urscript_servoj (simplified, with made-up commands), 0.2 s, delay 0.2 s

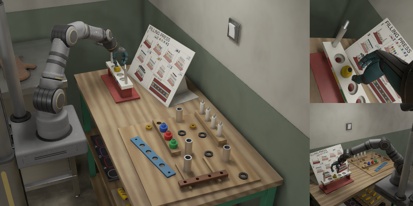R joints -51 33 -7 84 -15 28 34, 471 404 141, -2 3 -100, 91 42 -1, 34, tips 13 16 104, 18 62 106, 3 63 105. Torso joints 582. Base. Camera -32 -1399 1085, 30 79 -54, 93 -36 0
servoj([-0.8942, 0.5760, -0.1252, 1.4745, -0.2622, 0.4894, 0.5879])
rq_move(148)
set_thumb([0.013, 0.016, 0.104])
set_index([0.018, 0.062, 0.106])
set_middle([0.003, 0.063, 0.105])
set_torso([0.582])
set_base([0.000, 0.000, 0.0000])

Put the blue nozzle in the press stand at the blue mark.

servoj([-0.6011, 0.5493, -0.0335, 1.5040, -0.1618, 0.4551, 0.3213])
rq_move(147)
set_thumb([0.012, 0.016, 0.105])
set_middle([0.003, 0.062, 0.105])
set_base([0.000, 0.000, 0.0001])
